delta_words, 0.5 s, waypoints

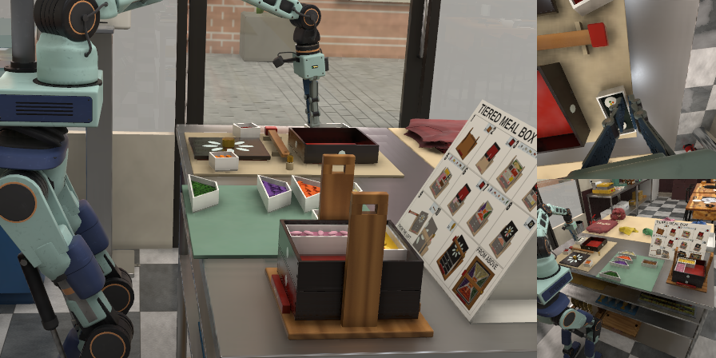R 149 522 2393, 14 99 4, -29 0 96, 11. Base. Camera 578, 1 28 96, 100 -5 0

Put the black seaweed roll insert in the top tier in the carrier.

R down 2 tipaway 0 close 10 B500500500
